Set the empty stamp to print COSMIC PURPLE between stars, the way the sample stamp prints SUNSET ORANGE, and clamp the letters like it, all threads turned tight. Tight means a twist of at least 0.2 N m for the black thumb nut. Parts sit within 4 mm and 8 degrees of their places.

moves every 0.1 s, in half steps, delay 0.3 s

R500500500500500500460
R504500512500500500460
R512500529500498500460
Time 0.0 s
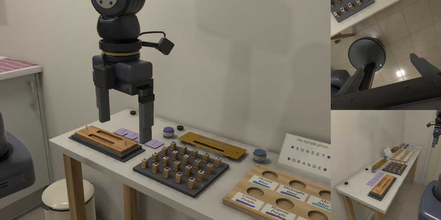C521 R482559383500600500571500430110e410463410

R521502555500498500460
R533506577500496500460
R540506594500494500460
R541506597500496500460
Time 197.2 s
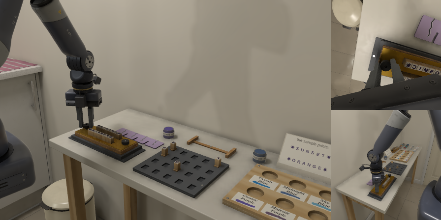C521 R431612505500600500600500490024e413479469

R498500499503606499500
R498500499500608500500
R498500499500606500500
R498500499502608501500
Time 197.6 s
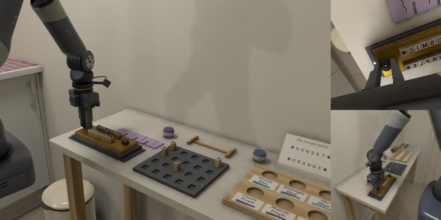C521 R431612506500600500569500427024e413479470

R498500499502606501500
R498500499500606500500
R498500499500608500500
R500500500500606500500
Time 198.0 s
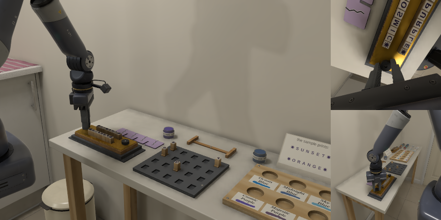C521 R431612505500600500505500400024e412479470

R501500498500582500500
R499498497500554500500
R499498497500540500500
R499498497500536500500
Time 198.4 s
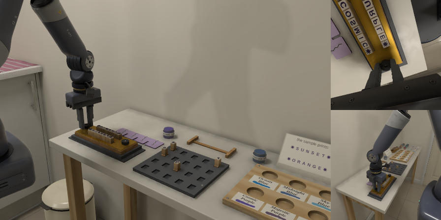C521 R431612506500600499425500434023e413479470

R499498497500536500500
R499498497500538500500
R499498497500560500500
R499498497501584498500
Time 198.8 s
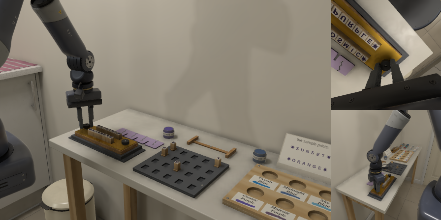C521 R431612506500600499407500463023e413479470

R499498497501566498500
R500498500500528500500
hold
hold
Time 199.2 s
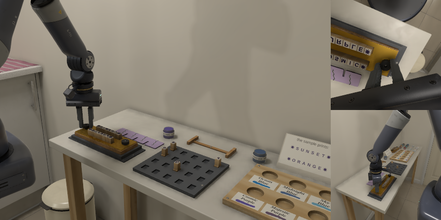C521 R431612506500600500400500499023e413479470

R498498499500500500510
hold
hold
R501500498
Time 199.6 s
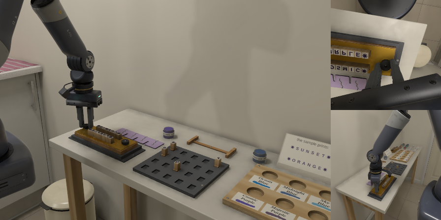C521 R431612506500600499402500520023e413479470

R501500498502496501500
R499500497502462501500
R499498497500420500500
R501498498500396500500
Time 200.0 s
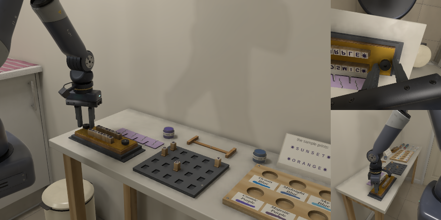C521 R431612506500600499402500520033e412479470

R501498498500390500500
R499500497500392500500
R499500497500394500500
R501500498500392500500
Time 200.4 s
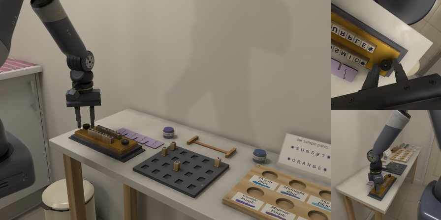C521 R431612506500600500402500481033e413479470

R501498498500388500500
R500498500500392500500
R498498499500390500500
R499500497500390500500
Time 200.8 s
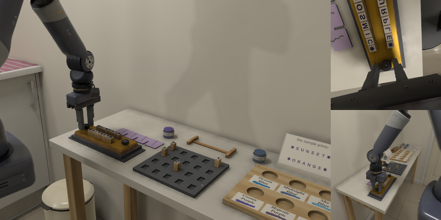C521 R431612506500600500456500410033e413479470

R499500497500390500500
R501498498500390500500
R501498498500390500500
R501498498500392500500
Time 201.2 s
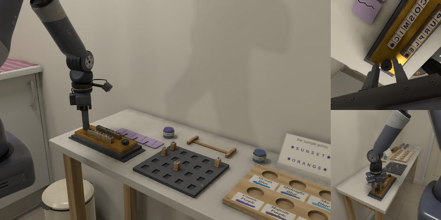C521 R431612506500600500535500406033e412479470

R499500497500392500500
R498500499500390500500
R498500499500390500500
R501498498498392499500
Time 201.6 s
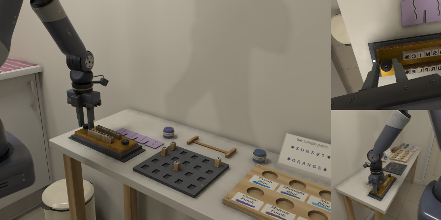C521 R431612506500600500592500461033e412479469

R501498498498390499500
R501498498500392500500
R499500497500390500500
R499500497500390500500
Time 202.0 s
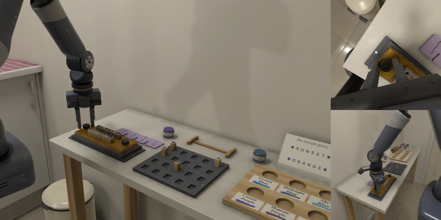C521 R431612506500600500591500541033e412479470

R498498499500390500500
R500498500500390500500
R501498498500390500500
R501500498500390500500
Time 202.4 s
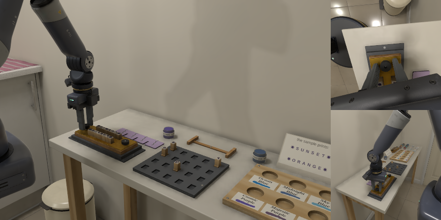C521 R431612506500600500533500594033e412479470

R499500497500396500500
R499500497500426500500
R501498498500470500500
hold
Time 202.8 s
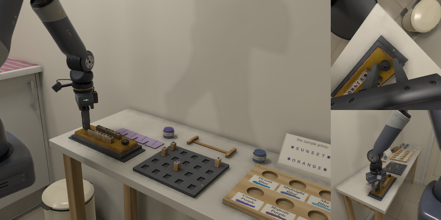C521 R431612506500600500454500589033e413479470

hold
R498498499500504500487
R498498499500506500500
R501500498500512500500
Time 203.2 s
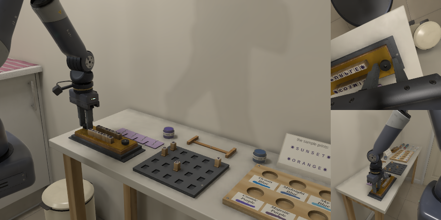C521 R431612506500600500427500568033e413479470

R500500500502524501500
R500500500502558501500
R498500499500590500500
R498500499500606500500
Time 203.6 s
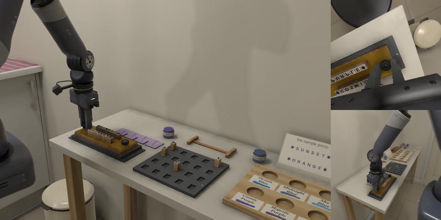C521 R431612505500600500430500572024e413479470

R497500501500608500500
R497500501500608500500
R499500502503610499500
R500500500503608499500
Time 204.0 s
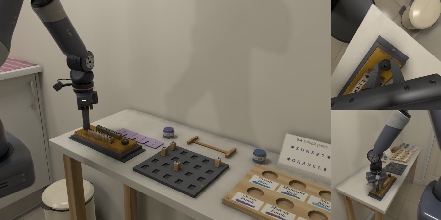C521 R431612505500600500481500598024e413479469

R500500500500610500500
R500500500500610500500
R500500500502608501500
R500500500502606501500
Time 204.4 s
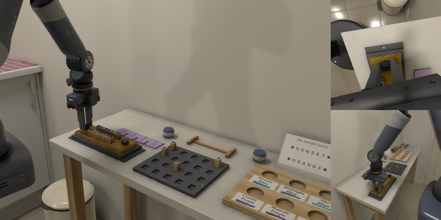C521 R431612505500600500557500582023e412479469

R500500500500602500500
R500500500500580500500
R500500500501550498500
R500500500501538498500
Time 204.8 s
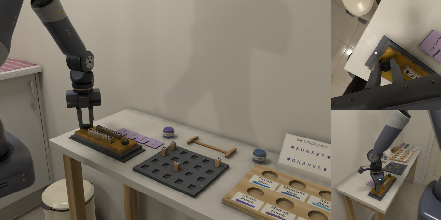C521 R431612505500600500599500516023e413479470

R498500499502536501500
R498500499502536501500
R498500499500540500500
R498500499500564500500
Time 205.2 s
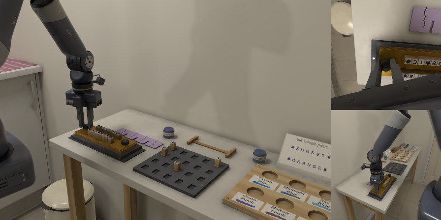C521 R431612505500600500595499470023e412479470

R498500499500590500500
R498500499500604500500
R498500499503606499500
R498500499503606499500
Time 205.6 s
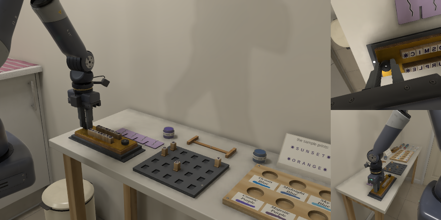C521 R431612505500600500578500438023e413479470

R498500499500604500500
R497500501500578500500
R497500501502550501500
R497500501502538501500
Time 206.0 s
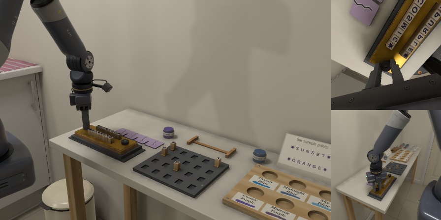C521 R431612505501600500511500401023e412479470

R499500502502536501500
R499500502502536501500
R499500502502540501500
R499500502500564500500
